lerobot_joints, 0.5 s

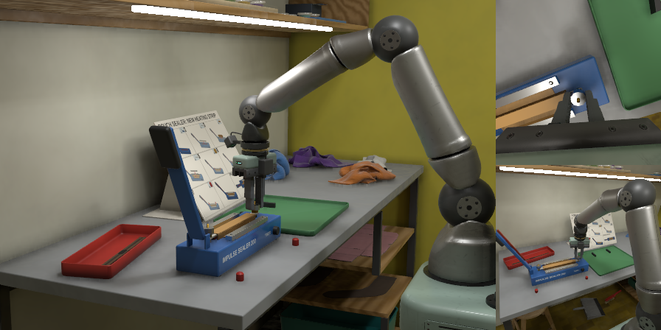R joints -12 20 -11 104 5 57 17, 524 30 92, 0 0 -100, -29 -96 0, 23. Torso joints 387. Camera -116 1472 452, 41 -90 -17, -91 -42 1
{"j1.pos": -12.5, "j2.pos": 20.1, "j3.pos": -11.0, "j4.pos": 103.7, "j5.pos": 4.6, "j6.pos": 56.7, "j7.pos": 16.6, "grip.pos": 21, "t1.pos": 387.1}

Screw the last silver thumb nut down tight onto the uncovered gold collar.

{"j1.pos": -15.9, "j2.pos": 20.2, "j3.pos": -15.0, "j4.pos": 104.0, "j5.pos": 6.2, "j6.pos": 56.6, "j7.pos": 38.1, "grip.pos": 0, "t1.pos": 387.1}
